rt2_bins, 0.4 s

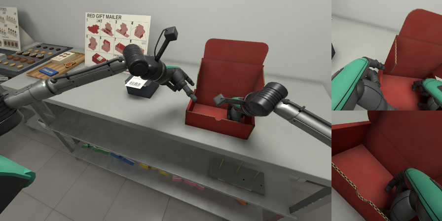R 559 -32 897, 0 1 -100, 97 26 1, 25, tips 15 18 124, 15 72 125, 6 43 72, -10 41 64, -21 40 58. L 541 116 1017, 7 -75 -66, -94 -28 22, 73, tips 15 13 123, 16 -107 123, 6 -43 75, -10 -40 66, -21 -39 60. Base. Head 22 38. Camera 121 32 1324, 67 29 -69, 37 -93 -4

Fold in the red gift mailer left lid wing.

0 128 128 128 128 128 128 195 128 128 128 128 128 128 128 128 128 128 128 128 128 128 128 122 169 142 171 117 96 63 128 128 128 128 128 128 128 128 128 128 128 128 128 128 128 128 128 128 128 128
